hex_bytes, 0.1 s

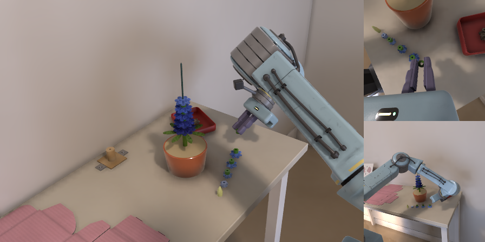R 130 599 916, -70 64 -32, -43 -2 90, 12. Camera 665, -2 53 85, 100 4 0

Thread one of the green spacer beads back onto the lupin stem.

9277FE7BD800800800DE1
